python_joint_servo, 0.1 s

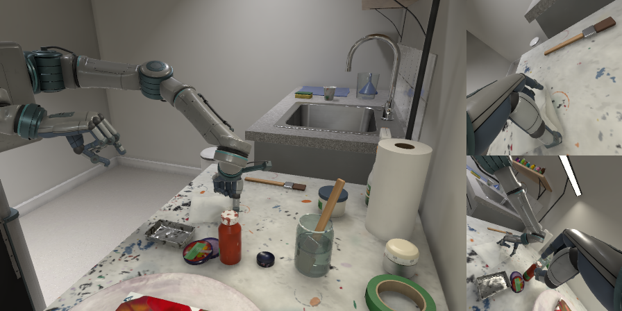R joints 135 30 47 140 -4 48 -70, 423 81 250, 36 35 -86, 61 61 51, 9, tips 15 28 122, 15 67 123, 6 37 87, -9 32 78, -19 32 71. L joints 85 39 67 64 43 117 -67, 557 357 23, 2 -4 -100, 59 -81 4, 60, tips 13 6 122, 21 -104 119, 6 -34 81, -8 -31 73, -17 -32 65. Torso joints 838. Camera 916 -322 476, -43 82 -37, 89 46 -2
right.servo_j([2.364, 0.516, 0.821, 2.441, -0.078, 0.830, -1.229])
right.gripper.move(0.009)
right.move_thumb(0.015, 0.028, 0.122)
right.move_index(0.015, 0.067, 0.123)
right.move_middle(0.006, 0.037, 0.087)
right.move_ring(-0.009, 0.032, 0.078)
right.move_little(-0.019, 0.032, 0.071)
left.servo_j([1.484, 0.675, 1.168, 1.112, 0.746, 2.048, -1.163])
left.gripper.move(0.060)
left.move_thumb(0.013, 0.006, 0.122)
left.move_index(0.021, -0.104, 0.119)
left.move_middle(0.006, -0.034, 0.081)
left.move_ring(-0.008, -0.031, 0.073)
left.move_little(-0.017, -0.032, 0.065)
torso.move(0.838)

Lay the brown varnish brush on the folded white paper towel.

right.servo_j([2.364, 0.514, 0.822, 2.441, -0.077, 0.832, -1.229])
right.move_middle(0.006, 0.036, 0.087)
right.move_ring(-0.009, 0.031, 0.078)
right.move_little(-0.018, 0.032, 0.071)
left.servo_j([1.528, 0.705, 1.152, 1.161, 0.736, 2.064, -1.177])
left.move_ring(-0.008, -0.030, 0.072)
left.move_little(-0.017, -0.032, 0.067)
